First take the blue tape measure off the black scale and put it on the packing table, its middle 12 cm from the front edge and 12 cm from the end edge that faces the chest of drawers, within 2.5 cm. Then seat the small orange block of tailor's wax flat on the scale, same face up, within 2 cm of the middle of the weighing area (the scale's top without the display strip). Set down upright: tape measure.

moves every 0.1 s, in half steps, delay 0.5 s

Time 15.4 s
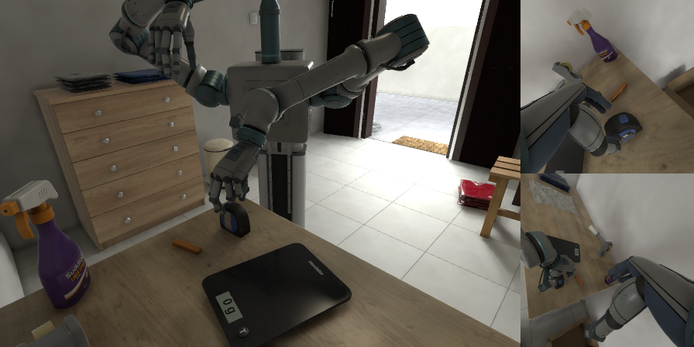C525 R452513434500600499486499401093t515490622i521603619m504605623r487605619l472601598e394498512 L473578400500600500566500575051t515486622i523419623m507420623r492468578l482468570e570504438

L464558478496488502500
L484558488499492502500
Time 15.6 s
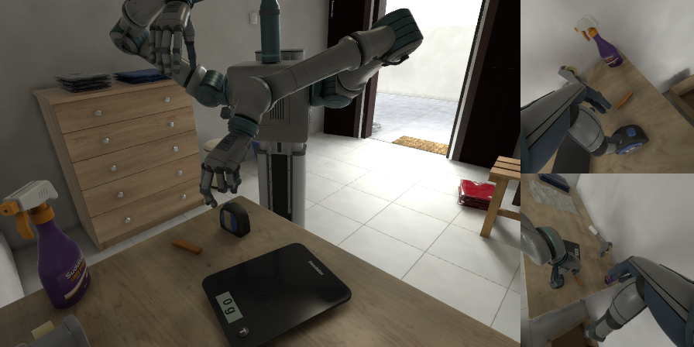C525 R452513434500600499486499401093t515490622i521603619m504605623r487605619l472601598e394498512 L467575396499600500562501579051t515486622i523419623m507420623r492468578l482468570e561504436

L496544495499496502500
L500520500
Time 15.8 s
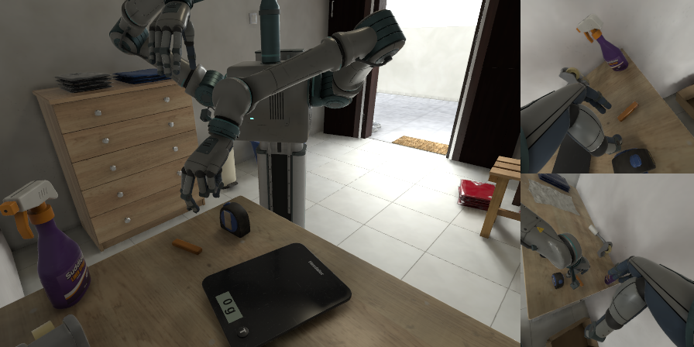C525 R452514434500600499486499401093t515490622i521603619m504605623r487605619l472601598e394498512 L458576390499600499557501582051t515486622i523419623m507420623r492468578l482468570e551506435

hold
hold
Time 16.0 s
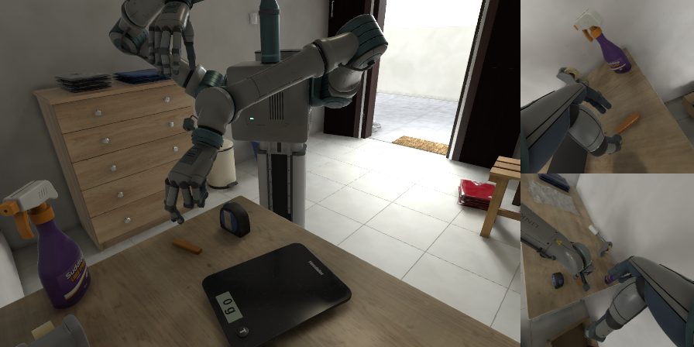C525 R452513434500600499486499401093t515490622i521603619m504605623r487605619l472601598e394498512 L452582388499600498552502585051t515486622i523419623m507420623r492468578l482468570e545509434

hold
L499516497t500496500i500506500m500505500
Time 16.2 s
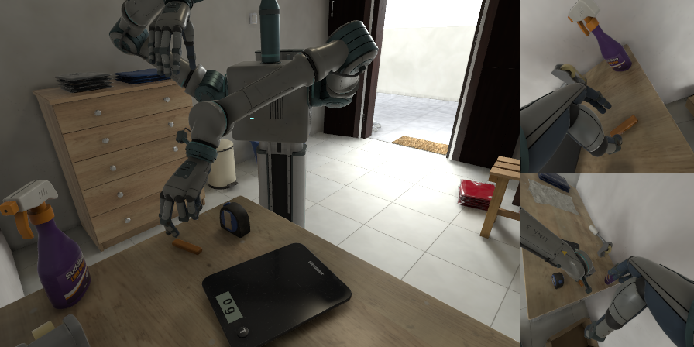C525 R452514434500600499486499401093t515490622i521603619m504605623r487605619l472601598e394498512 L451588386499600498550502587051t515486622i523419623m507420623r492468578l482468570e542510433

L499530497
L500538500i500506500m500505500
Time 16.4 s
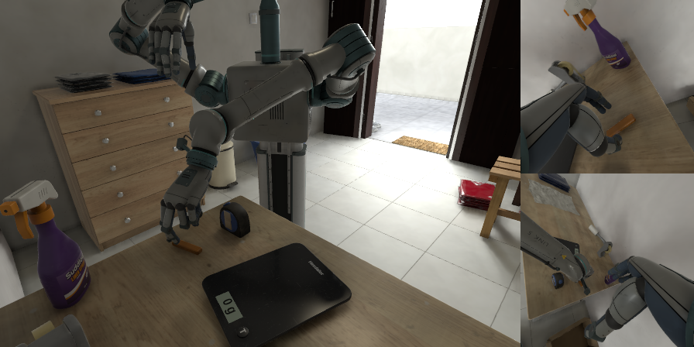C525 R452514434500600499486499401093t515490622i521603619m504605623r487605619l472601598e394498512 L451589387498600497550503587051t515486622i523419623m507420623r492468578l482468570e542510433

L502536501t500498500i500504500m500504500e492518493
L499530502e494516494
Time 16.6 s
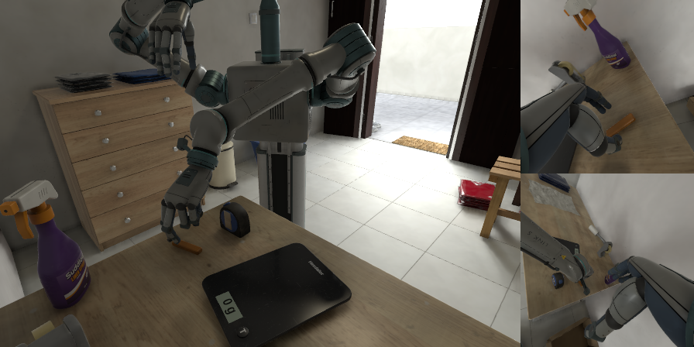C525 R452513434500600499486499401093t515490622i521603619m504605623r487605619l472601598e394498512 L451589387498600497550503587051t515486622i523419623m507420623r492468578l482468570e542510433

L500520500t500498500e496512495
L500510500t500496500
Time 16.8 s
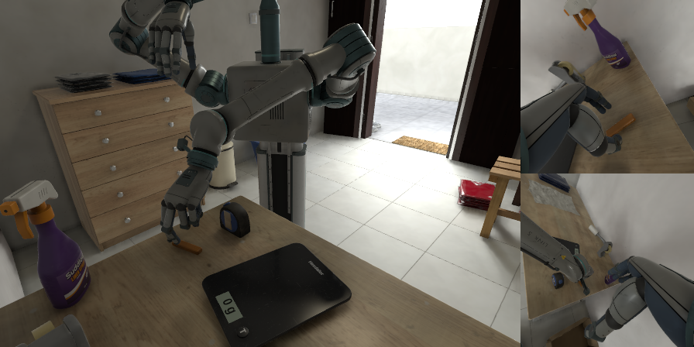C525 R452513434500600499486499401093t515490622i521603619m504605623r487605619l472601598e394498512 L451592386498600497550503587046t515484622i523422623m507422623r492468578l482468570e541512432

hold
Lt500498500m500502500
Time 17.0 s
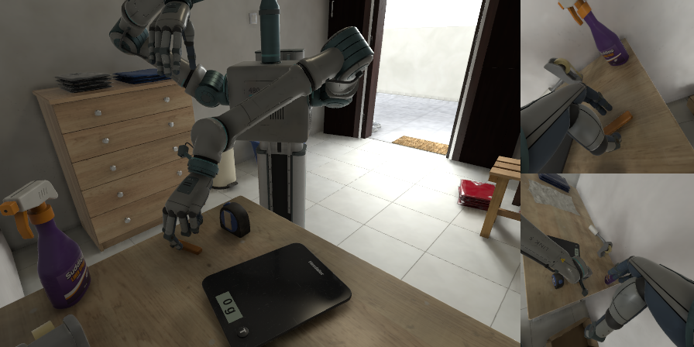C525 R452514434500600499486499401093t515490622i521603619m504605623r487605619l472601598e394498512 L451597386498600497550503587041t515482622i523426623m507426623r492468578l482468570e541513432

Lt501489498i500505499m500506498r500501497l501501498
L501508498t501487497i500506499m500507498r500501496l502501496
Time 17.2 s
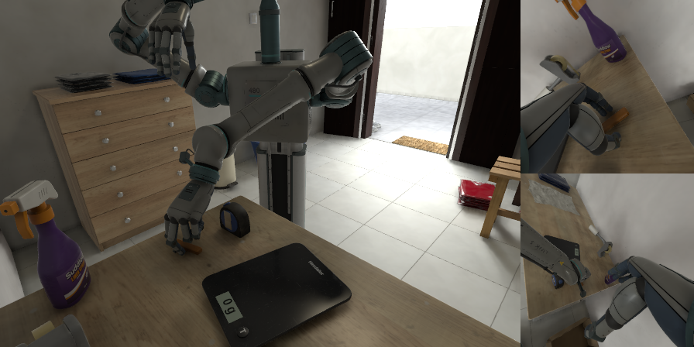C525 R452513434500600499486499401093t515490622i521603619m504605623r487605619l472601598e394498512 L451598386498600497550503587039t515482622i523427623m506427623r492468578l482468570e540514431

L501504498t501489498r500501496
L499500497t501493499i500503500m500503500r500501496l502501496
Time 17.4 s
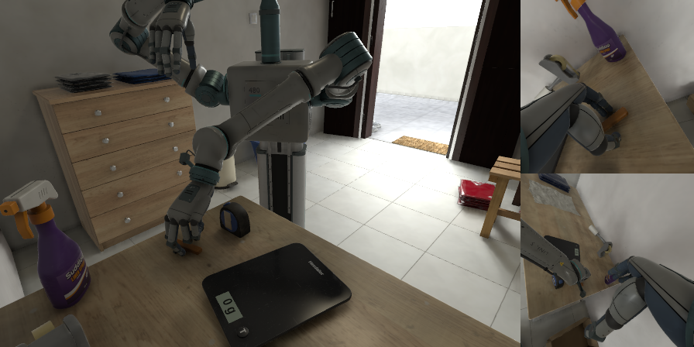C525 R452513434500600499486499401093t515490622i521603619m504605623r487605619l472601598e394498512 L451598387498600497550503587038t515480622i523428623m506427623r492468578l482468570e540514431

Lt501496500i500503500m500503500r500501496l501501496
L500498500t500496500i500503500m500503500r500501496l501501496
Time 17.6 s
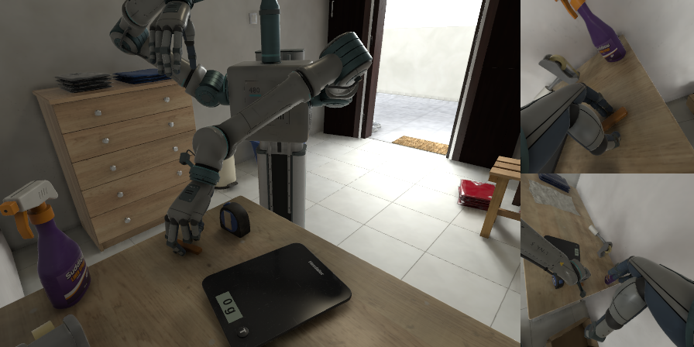C525 R452513434500600499486499401093t515490622i521603619m504605623r487605619l472601598e394498512 L451598387498600498550503587037t515481622i523428623m506429623r492468578l482468570e540514431

Lt500496500i500504500m500504500r500501496l501501496
Lt500496499r500501496l501500496
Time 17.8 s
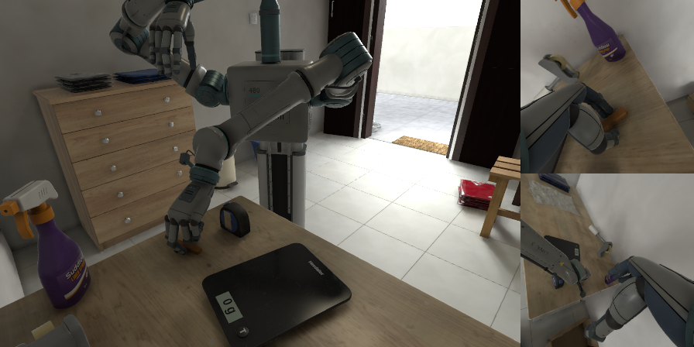C525 R452513434500600499486499401093t515490622i521603619m504605623r487605619l472601598e394498512 L451599387498600498550503587024t515472620i523432622m506433621r492469575l483469567e540515431

Lt500495499i499504500m499505499r500501496
L500496500t500494499i499504500r500501496
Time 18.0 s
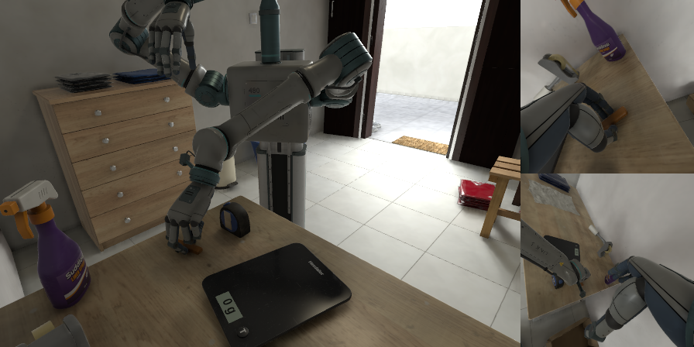C525 R452514434500600499486499401093t515490622i521603619m504605623r487605619l472601598e394498512 L451599386498600498550503587019t516468619i523434622m506435621r492470574l483469565e540514431

L500482500t500493498i499505499m500505499r500500496l500499498
L503468499t501492498i500505499m500505499r500500496
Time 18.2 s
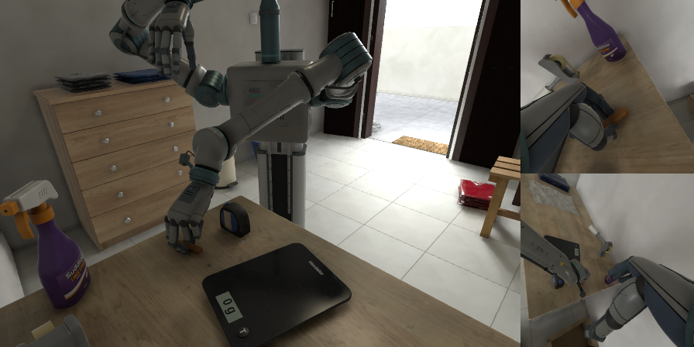C525 R452513434500600499486499401093t515490622i521603619m504605623r487605619l472601598e394498512 L451599386498600497550503587016t516467620i523435622m507436621r492470571l483470562e540514431

L515458490i500505499
L534456478t501491497m500506498r500500497
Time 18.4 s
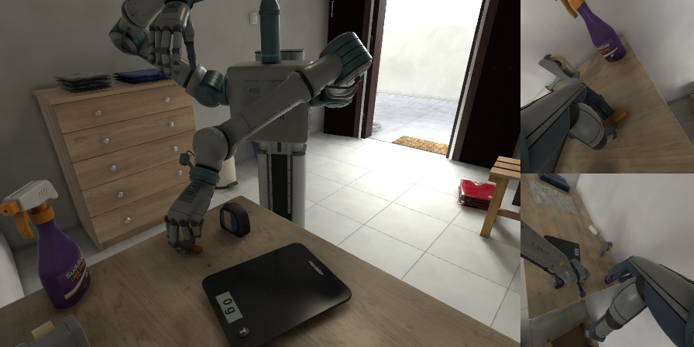C525 R452513434500600499486499401093t515490622i521603619m504605623r487605619l472601598e394498512 L451599386498600497550503587015t516467620i524436622m507437622r492471569l484470560e540514431

L557466464e555494498
L573484456t500490497i499505499e564506494
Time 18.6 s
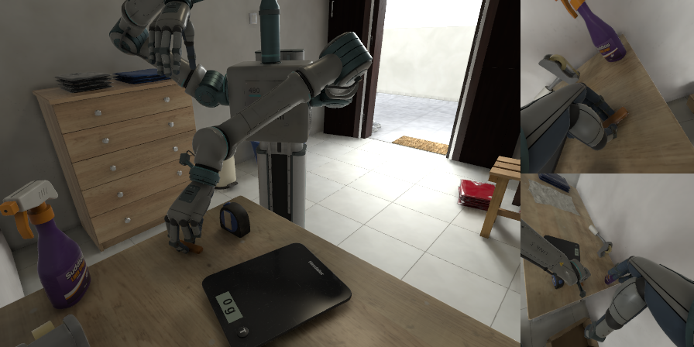C525 R452513434500600499486499401093t515490622i521603619m504605623r487605619l472601598e394498512 L451598386498600497550503587014t516467620i523437623m506438622r492471567l484470558e541513432

L582496449e565508497
L583500447e562512498
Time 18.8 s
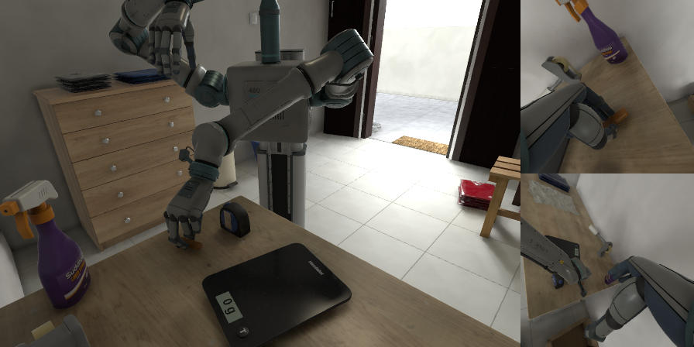C525 R452513434500600499486499401093t515490622i521603619m504605623r487605619l472601598e394498512 L451594386498600497550503587014t516467621i523438623m506438622r492471565l483469557e543511432

L579500450e558516500
L578500451e555516503
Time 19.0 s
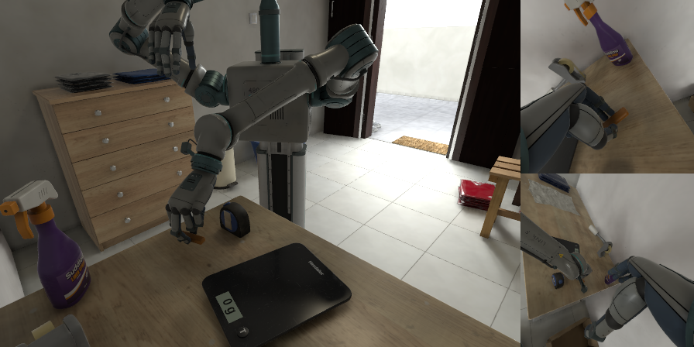C525 R452513434500600499486499401093t515490622i521603619m504605623r487605619l472601598e394498512 L456589383498600497550504587014t516467621i524438623m506439622r492471565l483469557e548510432

L581500451e553518504
L579502450501498498500e549520504
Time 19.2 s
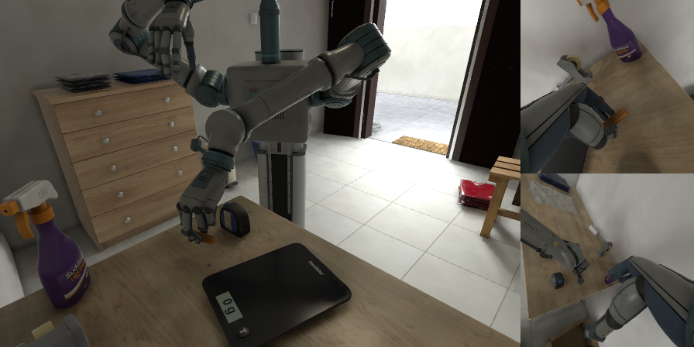C525 R452513434500600499486499401093t515490622i521603619m504605623r487605619l472601598e394498512 L464588378498600497550504587014t516467621i523438623m507439622r492471564l483469557e556511432

L572504455e540522503
L564504459
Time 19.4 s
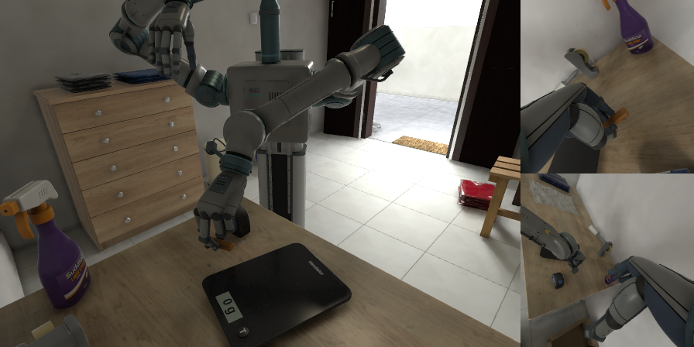C525 R452513434500600499486499401093t515490622i521603619m504605623r487605619l472601598e394498512 L474588372498600497550504587014t516467621i523438623m507439622r492471564l483469557e562513432

L549510469
L534514478
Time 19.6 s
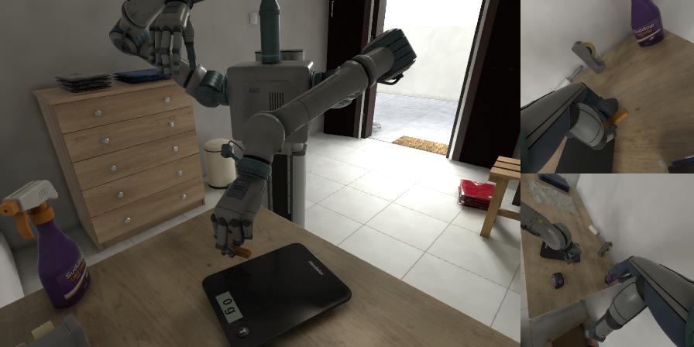C525 R452513434500600499486499401093t515490622i521603619m504605623r487605619l472601598e394498512 L482588367498600497550504587014t516467621i523438623m507439622r492471564l483469557e569515433

L518510490
hold
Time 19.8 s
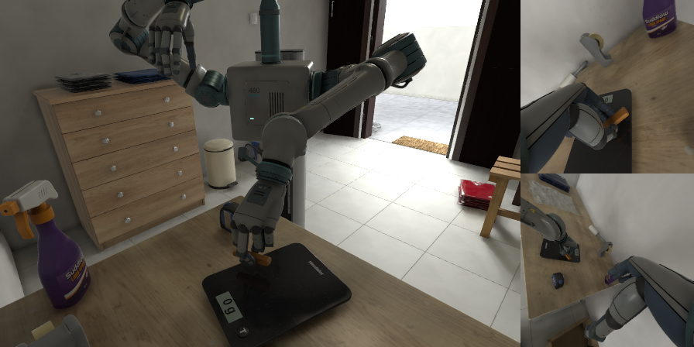C525 R452513434500600499486499401093t515490622i521603619m504605623r487605619l472601598e394498512 L491588361498600498549503587014t516467621i523438623m507439622r492471564l483469557e573517433

L500500500
hold
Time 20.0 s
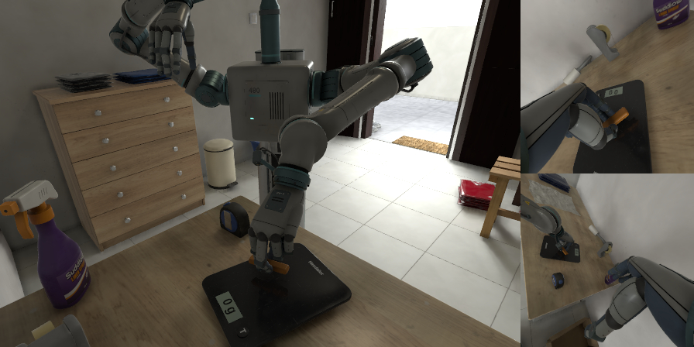C525 R452514434500600499486499401093t515490622i521603619m504605623r487605619l472601598e394498512 L498589357499600498549503587014t516467621i523438623m507439622r492471564l483469557e576519433

L500502500
L500508500
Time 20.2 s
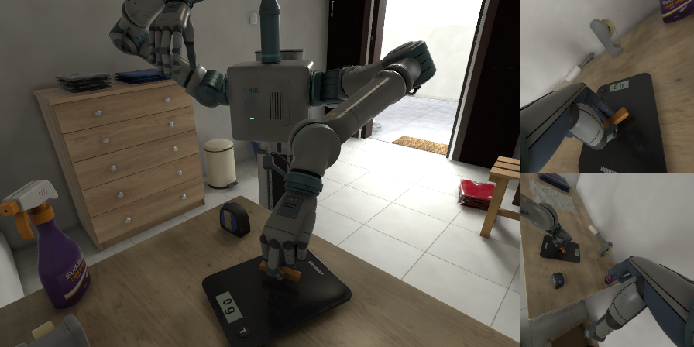C525 R452513434500600499486499401093t515490622i521603619m504605623r487605619l472601598e394498512 L501590355498600498549503587014t516467621i523438623m507439622r492471564l483469557e577520433

L500514500
L500516500
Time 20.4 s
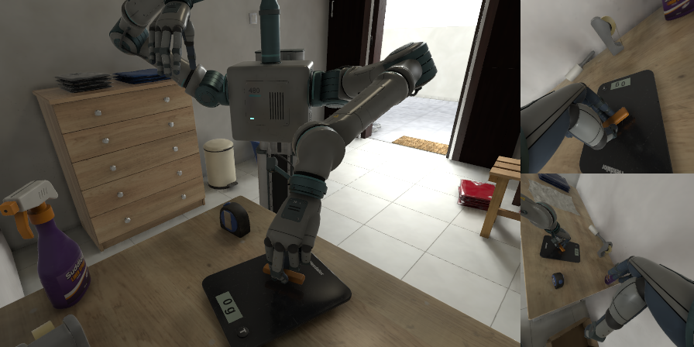C525 R452513434500600499486499401093t515490622i521603619m504605623r487605619l472601598e394498512 L501590355499600498549503587014t516467621i523438623m507439622r492471564l483469557e577520433

L500516500
hold
hold
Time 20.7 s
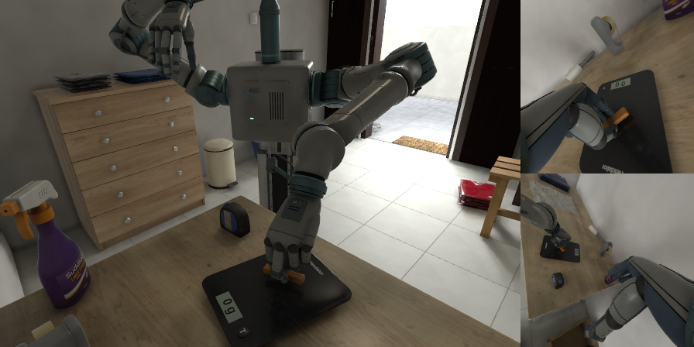C525 R452513434500600499486499401093t515490622i521603619m504605623r487605619l472601598e394498512 L501591355499600498549503587014t516467621i523438623m507439622r492471564l483469557e577520433

Lt501492497i500504499m499505498
Lt500497500i500501500m500502500r500500499
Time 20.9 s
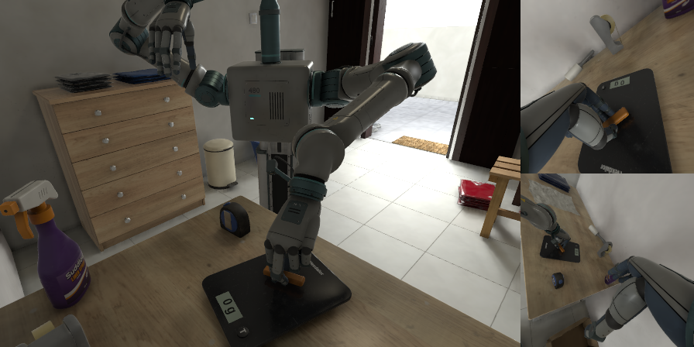C525 R452513434500600499486499401093t515490622i521603619m504605623r487605619l472601598e394498512 L501592355499600498549503587014t516467621i523438623m507439622r492471564l483469557e576520433

L500500500t500501500i500499500m500499500r500500501
Lt500503500i500497500m500497500r499500500
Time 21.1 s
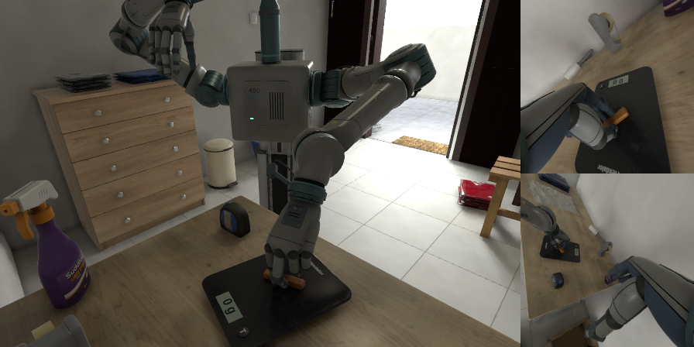C525 R452513434500600499486499401093t515490622i521603619m504605623r487605619l472601598e394498512 L501594355499600498549503587014t516467621i523438623m507439622r492471564l483469557e576521433

Lt500505500i500493501m500495500r500500499
L498496499t500508500i500491500m500491500r500499504l500500506
